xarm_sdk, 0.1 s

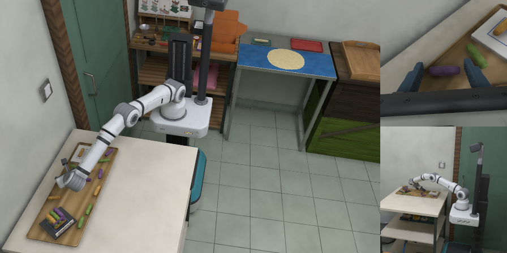R 618 -426 864, -52 -59 -61, -75 66 0, 68. Base. Camera 1472 269 2180, -70 -8 -71, -16 99 5
arm.set_servo_cartesian([617.9, -426.0, 863.6, 179.7, -52.1, -131.2])
arm.set_gripper_position(529)
base.move(0.0, 0.0, 0.0)

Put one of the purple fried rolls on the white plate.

arm.set_servo_cartesian([617.5, -426.8, 860.3, 179.7, -52.0, -131.1])
arm.set_gripper_position(397)
base.move(-0.2, 0.0, 0.0)
